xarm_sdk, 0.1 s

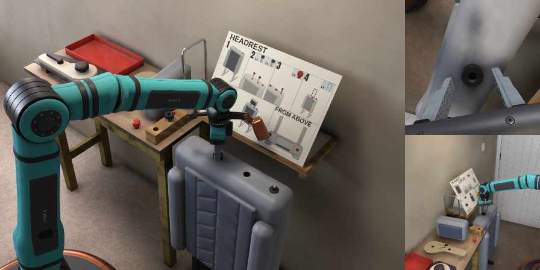R 688 30 833, 1 -1 -100, 59 81 0, 56. Camera 26 -893 1864, 42 64 -65, 84 -54 1
arm.set_servo_cartesian([688.1, 29.9, 833.2, -180.0, 0.5, 144.1])
arm.set_gripper_position(434)

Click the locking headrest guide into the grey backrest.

arm.set_servo_cartesian([676.6, 39.5, 870.6, -180.0, 0.4, 159.2])
